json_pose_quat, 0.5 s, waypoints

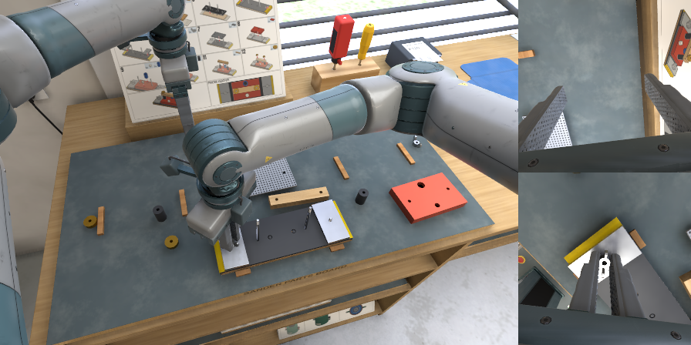R 437 108 64, 0 0 -100, 70 -72 0, 14. L 735 141 135, 0 0 -100, 100 0 0, 105. Base. Camera 161 124 632, 59 -16 -79, -26 -96 0
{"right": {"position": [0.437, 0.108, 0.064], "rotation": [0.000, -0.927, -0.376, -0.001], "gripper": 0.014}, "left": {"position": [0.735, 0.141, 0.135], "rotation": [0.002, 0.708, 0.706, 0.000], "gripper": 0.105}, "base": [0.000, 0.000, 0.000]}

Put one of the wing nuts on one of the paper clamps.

{"right": {"position": [0.437, 0.107, 0.062], "rotation": [0.000, -0.998, -0.062, 0.000], "gripper": 0.046}}
